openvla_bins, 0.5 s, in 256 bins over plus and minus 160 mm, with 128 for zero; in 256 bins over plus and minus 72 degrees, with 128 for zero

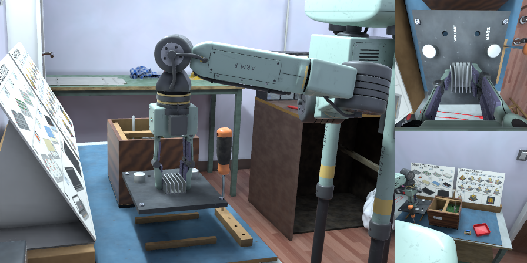R -51 93 938, -3 97 24, 96 -4 29, 39. Base. Camera 441, 4 -97 -24

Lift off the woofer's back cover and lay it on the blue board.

127 183 139 128 128 128 63 128 128 128
